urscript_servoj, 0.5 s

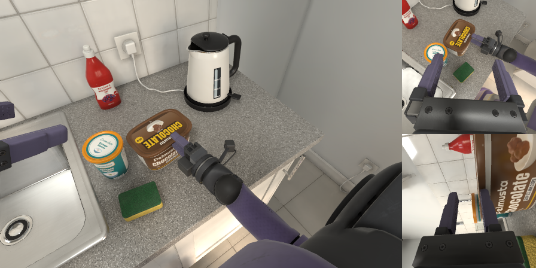R joints -11 13 -2 95 -26 10 -53, 394 -179 108, 99 16 0, 0 0 -100, 30. L joints 56 40 -27 139 -106 79 20, 310 22 373, 46 -74 -50, -86 -52 -2, 68. Torso joints 526. Camera 86 -43 535, 53 -36 -77, -56 -83 0
servoj([-0.1961, 0.2225, -0.0369, 1.6662, -0.4472, 0.1687, -0.9222]) # right
rq_move(143) # right
servoj([0.9736, 0.7049, -0.4779, 2.4326, -1.8522, 1.3735, 0.3467]) # left
rq_move(0) # left
set_torso([0.526])

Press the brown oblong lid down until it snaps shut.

servoj([-0.2369, 0.2258, -0.0263, 1.7046, -0.4459, 0.1709, -0.9210]) # right
